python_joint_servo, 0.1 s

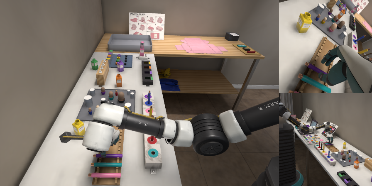R joints 44 7 62 148 100 -101, 589 -303 63, 0 0 -100, -1 -100 0, 26, tips 15 26 125, 24 67 126, 7 68 126, -10 40 66, -21 39 60. Torso joints 375. Base. Camera 479 109 620, -3 -82 -57, -100 1 3
arm.servo_j([0.769, 0.126, 1.086, 2.576, 1.750, -1.770])
arm.gripper.move(0.026)
arm.move_thumb(0.015, 0.026, 0.125)
arm.move_index(0.024, 0.067, 0.126)
arm.move_middle(0.007, 0.068, 0.126)
arm.move_ring(-0.010, 0.040, 0.066)
arm.move_little(-0.021, 0.039, 0.060)
torso.move(0.375)
base.move(0.000, 0.000, 0.000)

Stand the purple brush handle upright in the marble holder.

arm.servo_j([0.753, 0.124, 1.063, 2.581, 1.715, -1.754])
